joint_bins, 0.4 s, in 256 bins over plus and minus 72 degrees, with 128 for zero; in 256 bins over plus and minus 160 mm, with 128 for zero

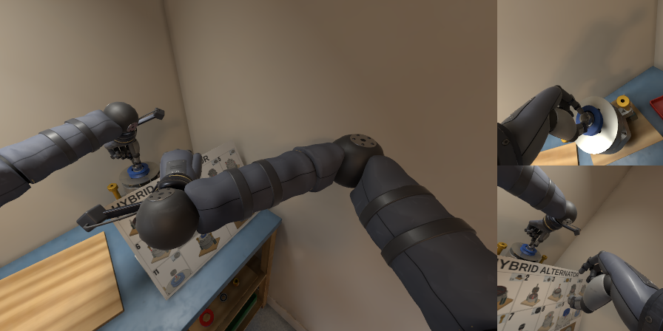R joints 93 3 -88 115 23 -105 94, 496 111 315, 57 7 -82, 81 9 57, 32, tips 15 14 124, 15 79 126, 6 44 74, -10 40 66, -21 39 59. L joints 92 36 -87 69 54 -85 76, 705 313 225, 0 0 -100, -73 -68 0, 6, tips 15 -33 123, 16 -63 124, 7 -43 72, -10 -40 64, -21 -39 58. Torso joints 749. Base. Camera 136 -9 615, 79 -8 -60, -10 -99 0

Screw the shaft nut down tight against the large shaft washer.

128 128 128 128 128 128 128 85 128 128 128 128 128 128 128 128 128 128 128 128 128 128 128 127 128 128 128 127 129 129 0 129 124 127 128 132 127 128 128 126 128 127 126 128 127 126 128 128 128 128
